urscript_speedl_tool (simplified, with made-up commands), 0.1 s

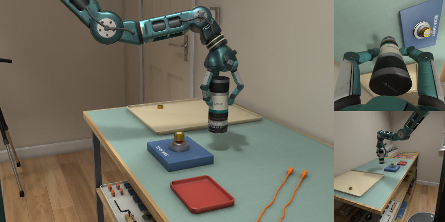R 156 286 1087, -1 100 0, -92 -1 39, 51, tips 0 -33 151, 30 17 152, -29 17 151. Base. Camera 447, 0 28 96, 100 0 0

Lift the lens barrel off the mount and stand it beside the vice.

speedl(in_tool([-0.005, -0.003, 0.150, 0.00, 0.00, 0.00]), a=5)
rq_move(193)
set_thumb([0.000, 0.000, 0.000])
set_index([0.000, 0.000, 0.000])
set_middle([0.000, 0.000, 0.000])
set_base([0.000, 0.000, 0.00])
